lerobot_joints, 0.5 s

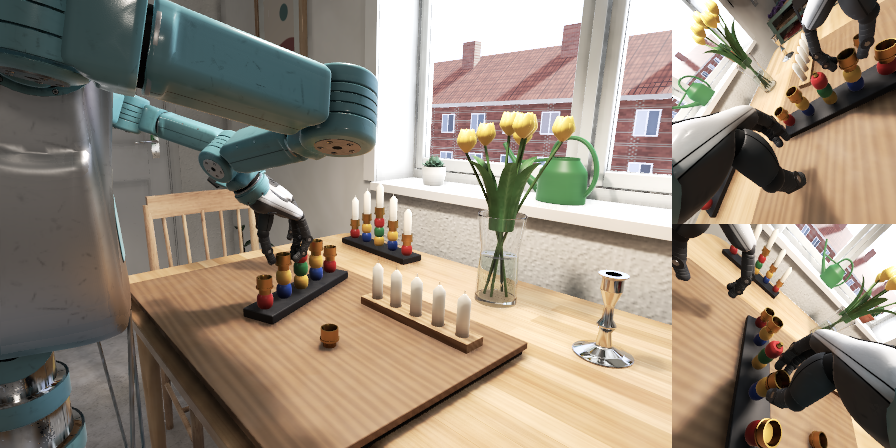R joints 84 13 -105 111 37 -93 114, 433 -10 126, 0 0 -100, 99 -16 0, 30, tips 15 24 124, 24 68 126, 6 69 125. L joints 83 48 -98 98 75 -37 5, 519 160 124, 0 0 -100, -64 76 0, 52, tips 15 -13 124, 24 -80 126, 6 -80 125. Torso joints 303. Base. Camera 19 -706 374, 60 77 -23, 79 -62 0
{"right_j1.pos": 84.4, "right_j2.pos": 12.7, "right_j3.pos": -105.3, "right_j4.pos": 111.1, "right_j5.pos": 37.0, "right_j6.pos": -92.6, "right_j7.pos": 114.1, "right_grip.pos": 31, "right_thumb_x.pos": 14.7, "right_thumb_y.pos": 24.0, "right_thumb_z.pos": 124.4, "right_index_x.pos": 24.2, "right_index_y.pos": 68.3, "right_index_z.pos": 125.6, "right_middle_x.pos": 6.1, "right_middle_y.pos": 69.3, "right_middle_z.pos": 125.2, "left_j1.pos": 83.3, "left_j2.pos": 48.0, "left_j3.pos": -97.7, "left_j4.pos": 98.5, "left_j5.pos": 74.6, "left_j6.pos": -36.6, "left_j7.pos": 4.9, "left_grip.pos": 54, "left_thumb_x.pos": 15.1, "left_thumb_y.pos": -13.3, "left_thumb_z.pos": 124.2, "left_index_x.pos": 23.8, "left_index_y.pos": -80.4, "left_index_z.pos": 125.7, "left_middle_x.pos": 6.5, "left_middle_y.pos": -79.9, "left_middle_z.pos": 125.1, "t1.pos": 302.9, "forward.pos": 0.0, "left.pos": 0.0, "turn_left.pos": 0.0}

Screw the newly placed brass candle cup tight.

{"right_j1.pos": 96.8, "right_j2.pos": 26.0, "right_j3.pos": -117.4, "right_j4.pos": 112.8, "right_j5.pos": 42.9, "right_j6.pos": -40.6, "right_j7.pos": 61.9, "right_grip.pos": 37, "right_thumb_x.pos": 14.8, "right_thumb_y.pos": 21.1, "right_thumb_z.pos": 124.4, "right_index_x.pos": 24.2, "right_index_y.pos": 71.8, "right_index_z.pos": 125.6, "right_middle_x.pos": 6.1, "right_middle_y.pos": 72.0, "right_middle_z.pos": 125.3, "left_j1.pos": 83.4, "left_j2.pos": 48.0, "left_j3.pos": -97.7, "left_j4.pos": 98.6, "left_j5.pos": 74.7, "left_j6.pos": -36.6, "left_j7.pos": 4.9, "left_grip.pos": 54, "left_thumb_x.pos": 15.2, "left_thumb_y.pos": -13.2, "left_thumb_z.pos": 124.2, "left_index_x.pos": 23.8, "left_index_y.pos": -81.0, "left_index_z.pos": 125.1, "left_middle_x.pos": 6.5, "left_middle_y.pos": -80.1, "left_middle_z.pos": 125.2, "t1.pos": 302.2, "forward.pos": -0.1, "left.pos": 0.0, "turn_left.pos": 0.0}
